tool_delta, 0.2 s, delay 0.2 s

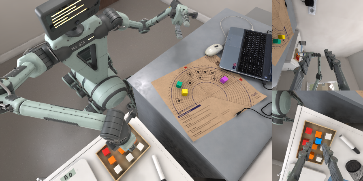R -84 583 104, 0 100 0, 75 0 -66, 35. L 175 443 565, -6 -13 -99, 31 -95 10, 50. Camera 663, -7 86 50, 100 8 0

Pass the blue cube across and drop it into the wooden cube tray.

R522445444500500500500 L500500500
